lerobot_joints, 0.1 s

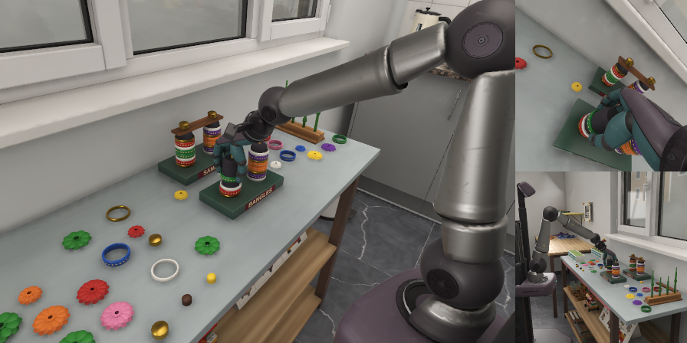R joints -1 17 18 104 -17 23 15, 552 158 93, 0 0 -100, 97 26 0, 49, tips 15 13 124, 21 77 125, 4 78 125, -12 71 122, -27 74 110. Torso joints 468. Base. Camera -56 505 536, 69 -49 -53, -54 -84 8
{"j1.pos": -1.4, "j2.pos": 17.1, "j3.pos": 17.9, "j4.pos": 104.1, "j5.pos": -16.6, "j6.pos": 23.1, "j7.pos": 15.1, "grip.pos": 51, "thumb_x.pos": 15.0, "thumb_y.pos": 13.3, "thumb_z.pos": 124.5, "index_x.pos": 21.2, "index_y.pos": 76.9, "index_z.pos": 125.3, "middle_x.pos": 3.8, "middle_y.pos": 77.9, "middle_z.pos": 125.3, "ring_x.pos": -12.2, "ring_y.pos": 71.5, "ring_z.pos": 121.8, "little_x.pos": -27.2, "little_y.pos": 73.6, "little_z.pos": 109.5, "t1.pos": 467.7, "forward.pos": 0.0, "left.pos": 0.0, "turn_left.pos": 0.0}

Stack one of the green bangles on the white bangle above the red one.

{"j1.pos": -2.8, "j2.pos": 18.5, "j3.pos": 16.4, "j4.pos": 105.4, "j5.pos": -18.3, "j6.pos": 20.3, "j7.pos": 16.8, "grip.pos": 52, "thumb_x.pos": 15.0, "thumb_y.pos": 12.2, "thumb_z.pos": 124.5, "index_x.pos": 21.2, "index_y.pos": 77.9, "index_z.pos": 125.3, "middle_x.pos": 3.8, "middle_y.pos": 78.9, "middle_z.pos": 125.3, "ring_x.pos": -12.3, "ring_y.pos": 72.0, "ring_z.pos": 121.9, "little_x.pos": -27.2, "little_y.pos": 74.3, "little_z.pos": 109.6, "t1.pos": 467.7, "forward.pos": 0.0, "left.pos": -0.1, "turn_left.pos": 0.0}
